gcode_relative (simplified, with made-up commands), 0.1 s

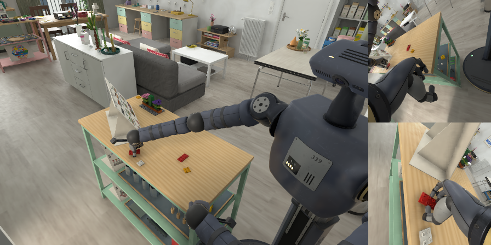R 483 -695 17, 0 0 -100, -25 -97 0, 16, tips 17 25 107, 18 67 108, 7 45 62, -10 42 56, -22 42 51. L 368 -130 88, 0 0 -100, 59 81 0, 24, tips 17 -19 107, 16 -74 108, 6 -43 74, -10 -40 66, -21 -39 59. Base. Camera 658 269 893, -37 -73 -57, -90 43 3

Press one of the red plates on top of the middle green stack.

T1 G91 G1 X2.3 Y13.1 Z9.3 A0.0 B0.1 C2.9 S0.4
T2 G91 G1 X0.0 Y0.0 Z0.0 A0.0 B0.0 C0.0 S24.9
